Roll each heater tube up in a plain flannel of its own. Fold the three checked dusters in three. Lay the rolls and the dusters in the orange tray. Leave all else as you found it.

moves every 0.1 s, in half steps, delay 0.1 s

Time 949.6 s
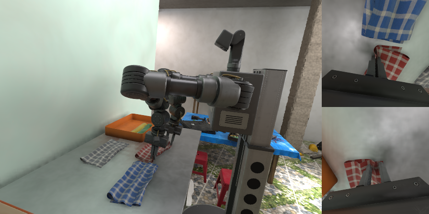C512 R520612498486599503595514473022e505513541 L498612451490599503404490527004e479513403

hold
hold
R500500500
R500494500
R500490500500500498500
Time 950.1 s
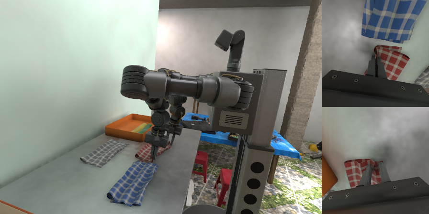C512 R520611498486599504595515473022e505513541 L498612451490599503404490527004e479513403

R500486500
R500486500500500498500
R500490500499500496509
R502494498499500494500
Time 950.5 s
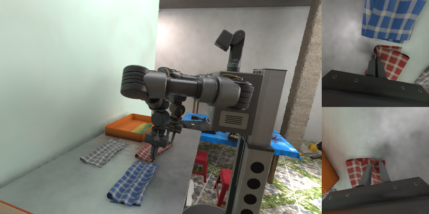C512 R520608498488599503595512473022e505511543 L498612451490599503404490527004e479513403

R501496496499500494519
R502498491499500494500
R504500489499500494509
R504500489
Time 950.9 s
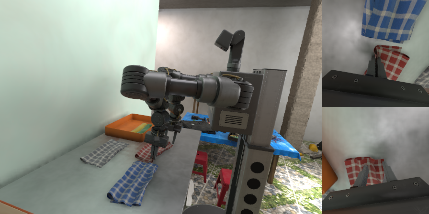C512 R521608496492600502596508473050e505511543 L498612451490599503404490527004e479513403

R505500493499500496500
R503502495
R502506500
R502508500
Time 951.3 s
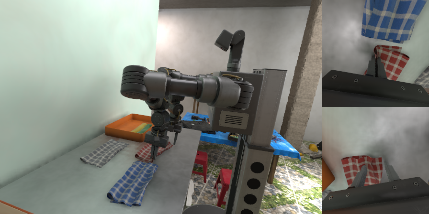C512 R521608495494600502596506473050e505511543 L498612451490599503404490527004e479513403

R502510500
R502512500
R500512500
R500510500
